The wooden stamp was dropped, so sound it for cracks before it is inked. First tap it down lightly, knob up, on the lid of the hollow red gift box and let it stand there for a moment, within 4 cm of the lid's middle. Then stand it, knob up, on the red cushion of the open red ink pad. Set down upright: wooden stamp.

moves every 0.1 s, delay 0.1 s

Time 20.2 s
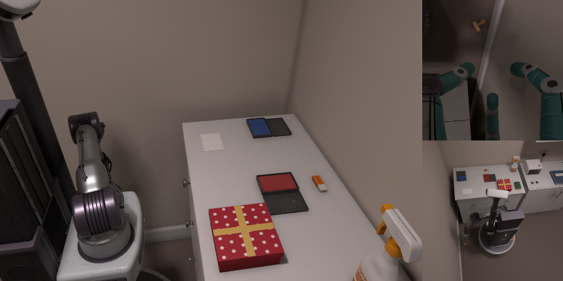C536 R399739475491597523510478597046t500470624i526515623m474515623e413630442

R501522499e500524500
R501525500e500526501
R500528500e499529502
R500523499e499524501
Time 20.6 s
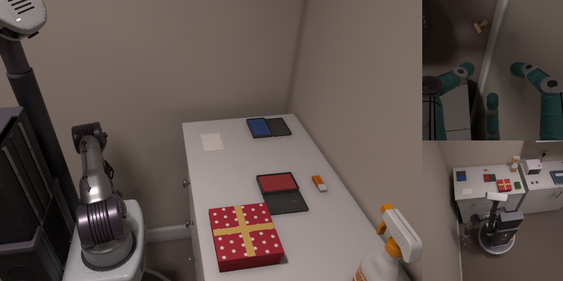C536 R400750475491597522510478597046t500470624i526515623m474515623e413640442

R500519499e500521500
R501520499e500522500
R501522499e500523500
R501521500e500523500
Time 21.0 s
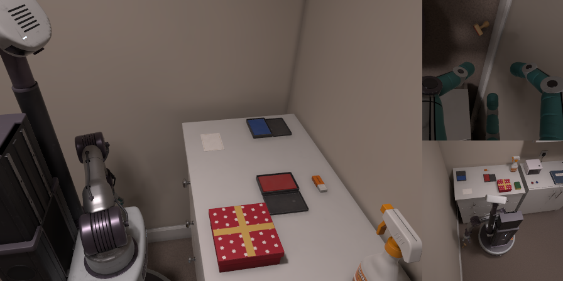C536 R400759475491597522510478597046t500470624i526515623m474515623e413649443

R500521500e500523500
R500522500e500524500
R500523499e500524500
R501523499e500524500
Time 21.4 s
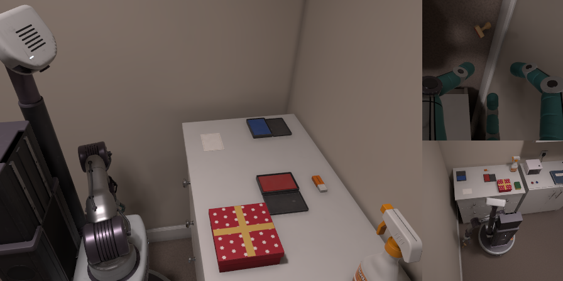C536 R399769475491597523510478597046t500470624i526515623m474515623e413659443

R501523499e500524500
R500523500e500525500
R500524500e500525500
R500522500e500524500
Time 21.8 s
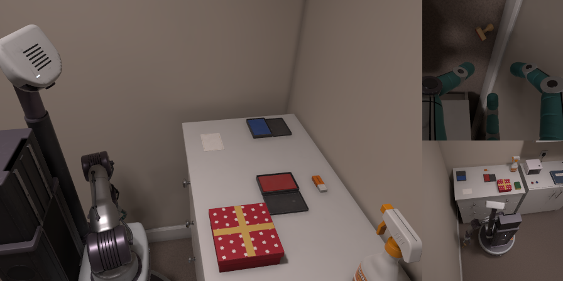C536 R400777475491597523510478597046t500470624i526515623m474515623e413669443

R500522499e500524500
R500523499e500525500
R501524500e500526501
R501521500e500522500
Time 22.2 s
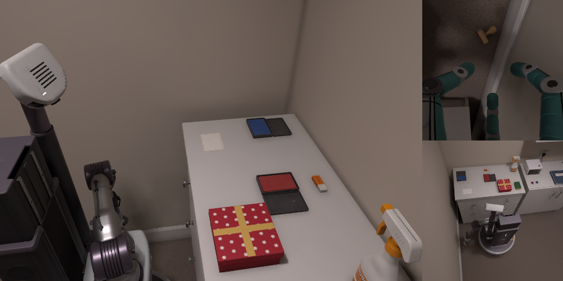C536 R399789475491597522510478597046t500470624i526515623m474515623e413678442

R500521499e500522500
R500521499e500522500
R500520500e500522500
R500522500e500524500
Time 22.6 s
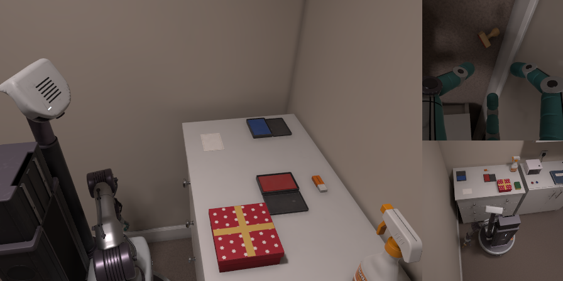C536 R400798475491597523510478597046t500470624i526515623m474515623e413688443

R500524500e500525500
R501523499e500525500
R501523499e500524500
R500522500e500524500
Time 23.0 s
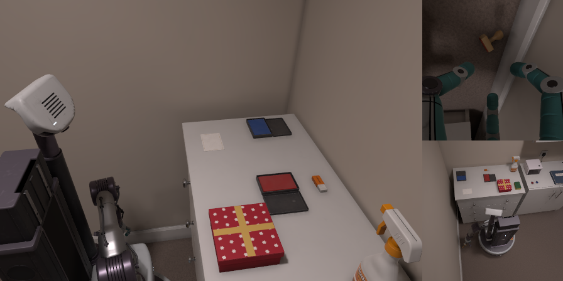C536 R400807475491597522510478597046t500470624i526515623m474515623e413697443

R500523500e500524500
R500522500e500524500
R500523500e500525500
R500523500e500525500
